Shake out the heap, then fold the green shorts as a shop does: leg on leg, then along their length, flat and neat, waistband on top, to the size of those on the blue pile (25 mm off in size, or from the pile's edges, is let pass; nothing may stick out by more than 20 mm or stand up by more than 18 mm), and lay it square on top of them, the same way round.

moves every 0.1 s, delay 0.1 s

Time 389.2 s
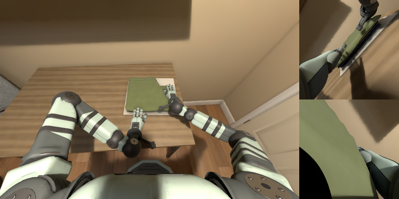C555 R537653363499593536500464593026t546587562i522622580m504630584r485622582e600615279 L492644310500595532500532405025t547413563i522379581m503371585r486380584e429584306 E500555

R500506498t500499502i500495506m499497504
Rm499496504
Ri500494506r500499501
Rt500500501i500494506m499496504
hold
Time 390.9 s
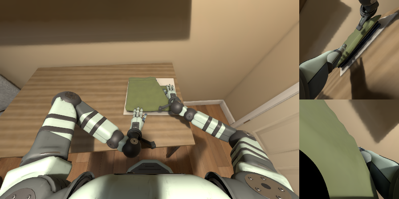C555 R537653363499593537500463593025t547587563i523621581m504629586r485622581e600615280 L492644310500595532500532405025t547413563i522379581m503371585r486380584e429584306 E500555

R500499499499500500500t499500500
R500496498498500499500i500493508r500500501
R500492498497500498500i500494506m499497503
R499485497i500496504m499499501
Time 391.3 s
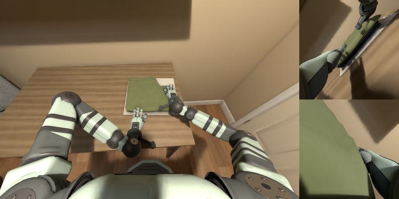C555 R537651363500594535499465594021t546587563i523617586m504625590r485622581e600615279 L492644309500595532500532405025t547413563i522379581m503371585r486380584e429584305 E500555

R498480497499499500500i500498502m500502498r500499500
R497483495499496500500i500503497m500503496
R494490491499494500500i500505494m501503496
R488494484499491500500i500505495
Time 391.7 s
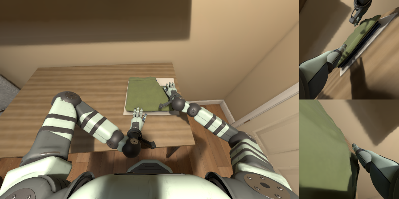C555 R536644360499594534494466594022t546587562i523617585m503628587r485621582e599616278 L492644309500595532500532405025t547413563i522379581m503371585r486380584e429584305 E500555

R483496478499490499500m500501499e503499498
R482497478499489499500i500501499e504494502
R485500483499491500500e503494503
R489509489499495500500
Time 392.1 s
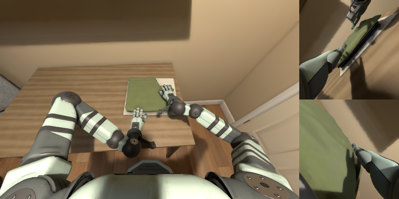C555 R529643352494595532480468592024t546587562i523620582m503629586r485621582e601615278 L492644309500595532500532405025t547413563i522379581m503371585r486380584e429584305 E500555

R492514495499498500500
R495516498500499500500
R498514499
R500508499
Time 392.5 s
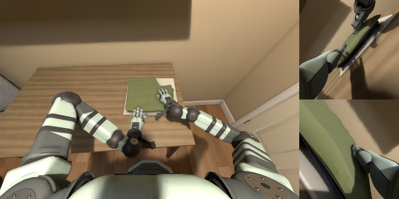C555 R526650351494595532478468592025t546587562i523621581m503629585r485621582e602614278 L492644309500595532500532405025t547413563i522379581m503371585r486380584e429584305 E500555

hold
hold
Rm501499501
R500502499
R500503499i499499502
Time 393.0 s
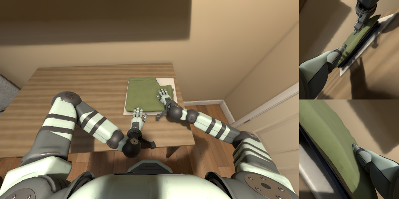C555 R526650351493594532478467592025t546587562i523621580m503629585r485621582e602614278 L492644309500595532500532405025t547413563i522379581m503371585r486380584e429584305 E500555

R500503499m501499502
R500503500i499498503
R500504500t501500500i500499501m501498503
Ri500499501
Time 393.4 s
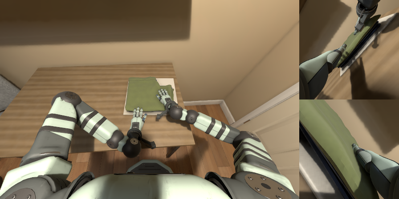C555 R526651351493594533478467592026t546587562i522622580m504630584r485621581e602614278 L492644310500595532500532405025t547413563i522379581m503371585r486380584e429584306 E500555

R500504499m500498502
R500505499i500499501
hold
R500505499m500496504
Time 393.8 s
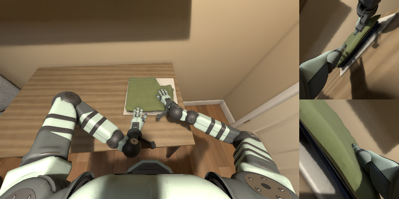C555 R526651351493594533478466591026t547587562i523622580m504630584r485621581e602614278 L492644310500595532500532405025t547413563i522379581m503371585r486380584e429584306 E500555

Ri500498500
R500506499
hold
Ri499496503m500496505
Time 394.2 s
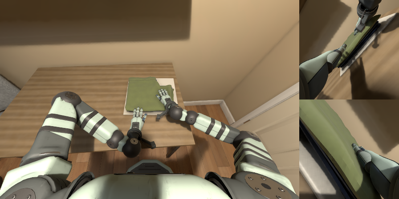C555 R526651351493594533478466591026t547587562i523622578m504630584r485622581e602614278 L492644310500595532500532405025t547413563i522379581m503371585r486380584e429584306 E500555

Ri500497502m500495506r500500501
Ri500498503
R500506498
Ri500495507m500494506
Rt499500501i500496505
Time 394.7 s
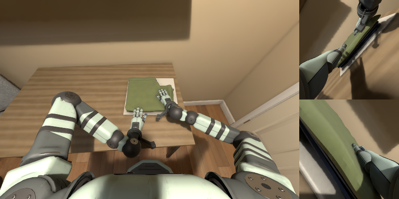C555 R526651351493594534478466591026t547587562i522622578m504630584r485622581e602614278 L492644310500595532500532405025t547413563i522379581m503371585r486380584e429584306 E500555

Ri500495506m500494507
Ri500495507m500494507
Rt501499500i500494507
Ri500494507m500493507
Rt500500501i500494507
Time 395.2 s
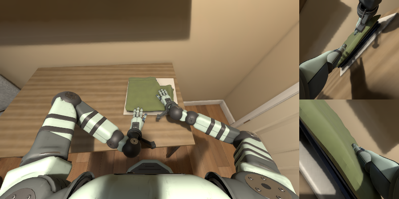C555 R526651351493594534478465591025t547587562i522621581m504629585r485622582e602613279 L492644310500595532500532405025t547413563i522379581m503371585r486380584e429584306 E500555

hold
hold
R500499498
R500489498i500494506
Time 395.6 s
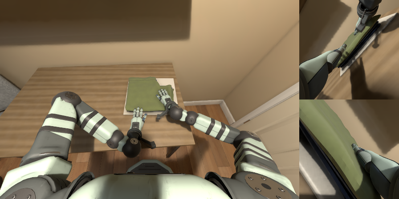C555 R526650351493594534478466591024t547587563i522620582m504627587r485622582e602613279 L492644310500595532500532405025t547413563i522379581m503371585r486380584e429584306 E500555

R499482499
R499478498t500500499m500498502
R502482496498501500500i500502498m500504497
R506490493i500505495m500505495
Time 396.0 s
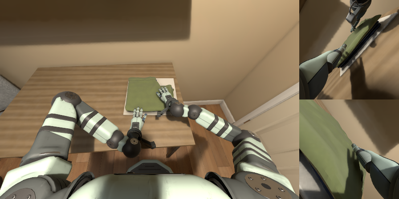C555 R527642350494595531479468592020t546587563i522616587m504625590r485622582e601614279 L492644309500595532500532405025t547413563i522379581m503371585r486380584e429584305 E500555

R511495490499501499500m500504496e508494498
R516495486499501499500i500503497m500502497e514488498
R520495482499501500500e520482495
R524496479499501500500e525478491
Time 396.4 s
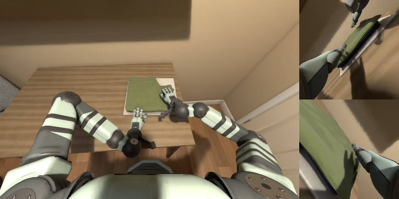C555 R533640344495595530480469593024t546587562i522621582m504627588r485622582e607609277 L492644309500595532500532405025t547413563i522379581m503371585r486380584e429584305 E500555

R528497475499501500500m500502497e527479482
R531498471499502500500e529480473
R535499468i500500499e531475463
R537499466498501500500m500502497e532470458
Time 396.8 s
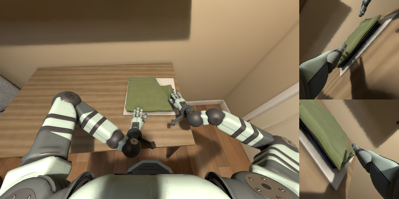C555 R547640332495596529482471594024t546587562i522620582m504627588r485622582e621599265 L492644309500595532500532405025t547413563i522379581m503371585r486380584e429584305 E500555

R532499471i500500499
R523499479
R511500489
R503500496i500500501
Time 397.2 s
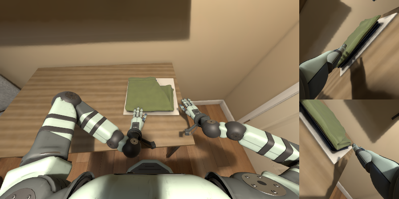C555 R558640324495596528482472594024t546587562i522620581m504627589r485622582e629588253 L491644310500595532500532405025t547413563i522379581m503371585r486380584e428584306 E500555

hold
hold
L494497503
L488494509
